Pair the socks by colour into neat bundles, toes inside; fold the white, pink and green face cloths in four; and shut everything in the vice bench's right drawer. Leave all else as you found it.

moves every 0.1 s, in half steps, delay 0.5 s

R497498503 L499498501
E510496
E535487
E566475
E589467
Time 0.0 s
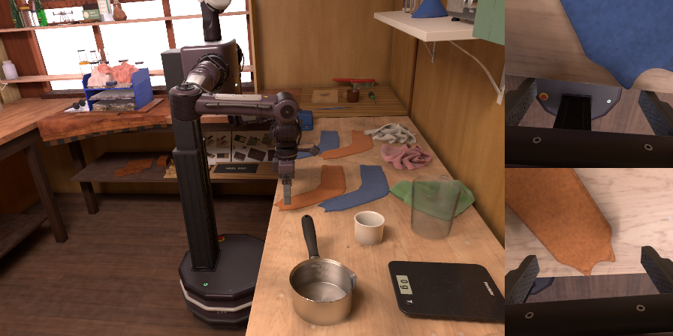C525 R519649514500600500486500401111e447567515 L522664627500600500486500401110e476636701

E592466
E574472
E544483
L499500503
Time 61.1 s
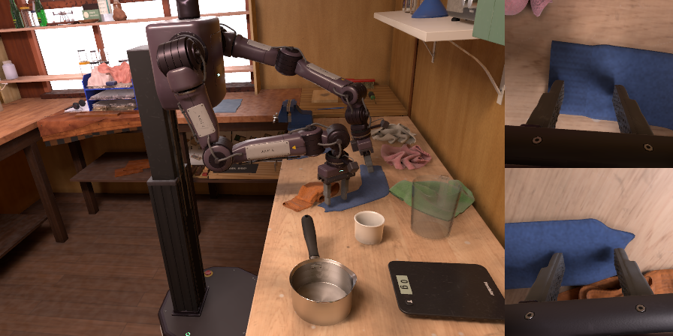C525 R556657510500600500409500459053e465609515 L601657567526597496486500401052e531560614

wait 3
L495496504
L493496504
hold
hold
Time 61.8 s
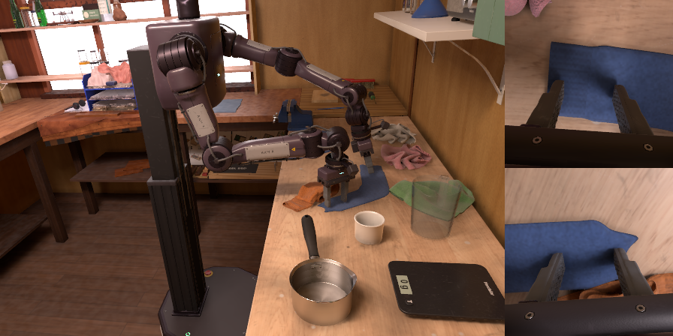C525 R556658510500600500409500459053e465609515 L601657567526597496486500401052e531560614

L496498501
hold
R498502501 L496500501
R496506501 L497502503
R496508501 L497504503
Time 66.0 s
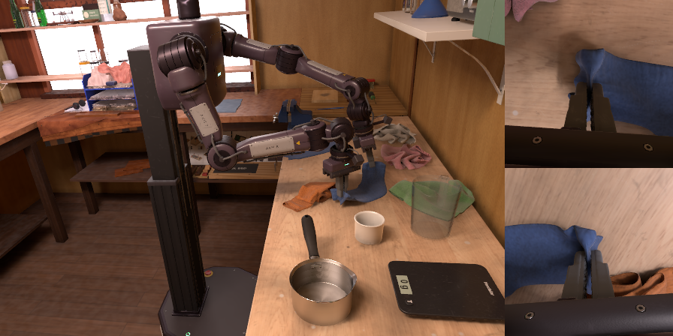C525 R561650510504600499409504459004e469608514 L600649560525597497486500401004e531557610

R474462526496500495500 L473462529e504480545
R475464528498500494500 L473464529e503480541
R473466529498502494500 L473468530e501484539
R474468532498502492500 L474470532
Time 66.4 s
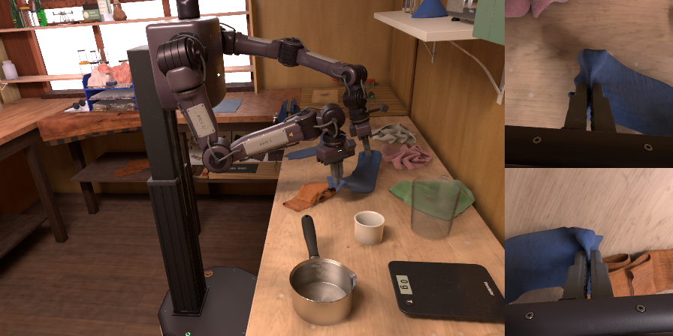C525 R557638514510599498409508459004e464609513 L596638563526597497486500401004e534551622

R474470534498500492500 L474472534500500500500
R473476537498500494500 L473474537
R475478536498500494500 L475476536
R481484528 L481484528
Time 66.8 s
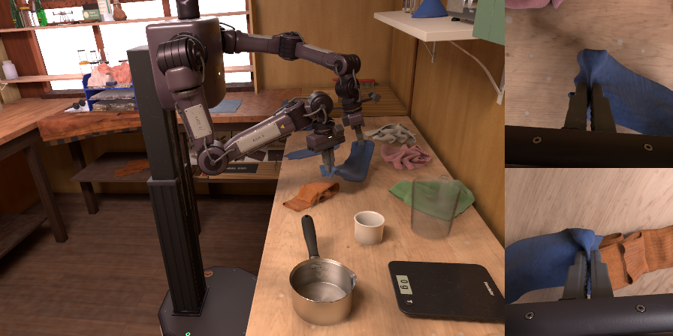C525 R552630520515599495409512459004e460610510 L591630569526597496486500401004e535547633

R488492518499500498500 L487492518
R496496507
R498498501
L498498499
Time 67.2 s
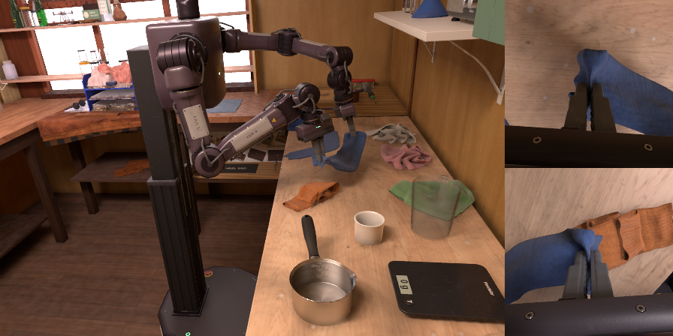C525 R546624527520598493410516459004e457610506 L585624577526597496486500401004e534545644

hold
hold
hold
L498500501
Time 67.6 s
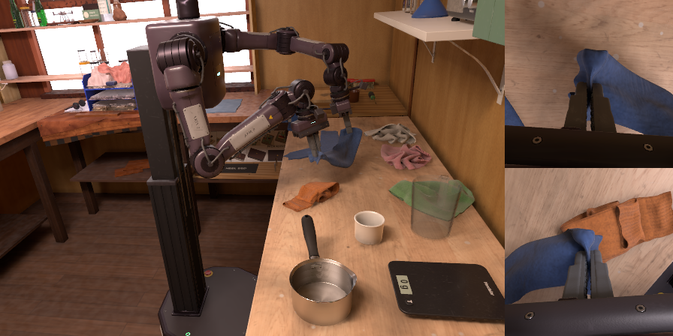C525 R545623530521598493410516459004e457610506 L584624579526597496486500401004e533545646

R498500499
hold
R498498499499500498500
L498498499
hold
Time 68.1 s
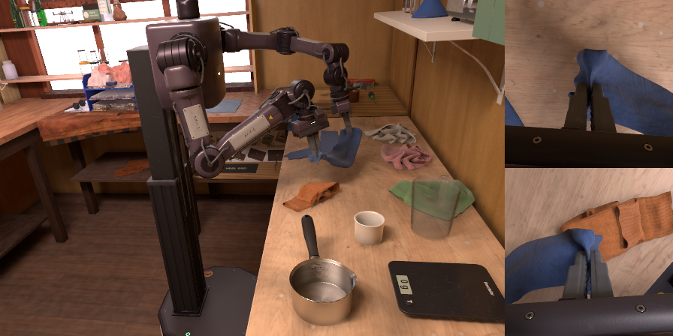C525 R545623530521598493410516459004e457610506 L584623579526597496486500401004e533545646

R498500501
hold
B500502500
B500509500
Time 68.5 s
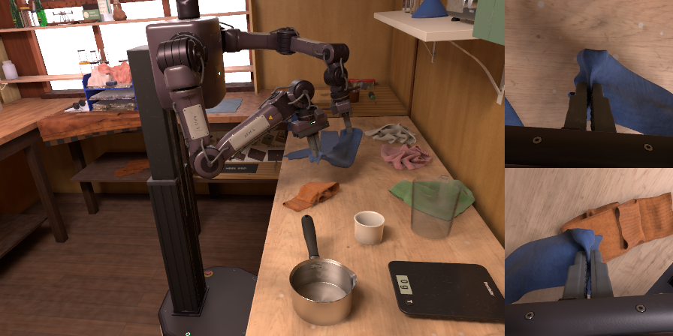C525 R545623530522597493410517459004e457610505 L584624579526597496486500401004e533545646

B500518500
B501528500
B501537500
B501545500
B501550500
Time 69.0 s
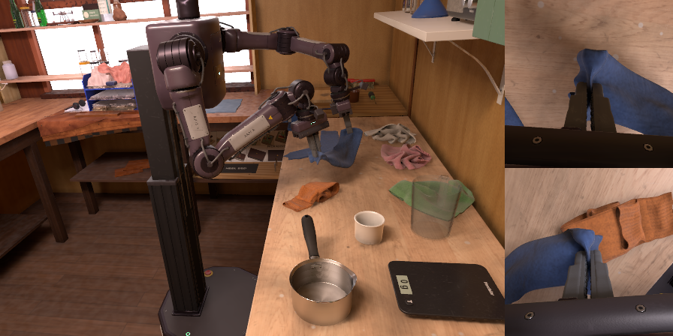C525 R545624530522597493410517459004e457610506 L584624579526597497486500401004e533545646

B502554500
B502557500
B501559500
B501560500
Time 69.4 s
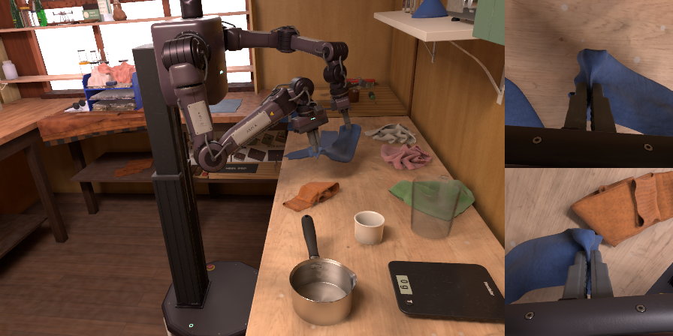C525 R548624546522597493410517459004e460610522 L587624596526597497486500401004e536545663

L497498503 B502558500
B502555499
B501551500
B501545500
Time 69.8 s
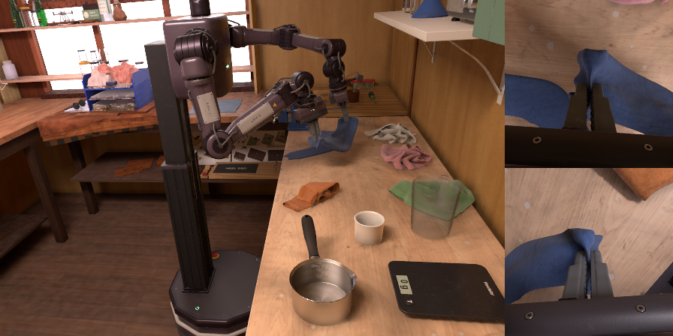C525 R552624571522597493410517459004e464610547 L591624620525597497486500401004e540545688

B501537500
B501529500
B500521500
B500511500
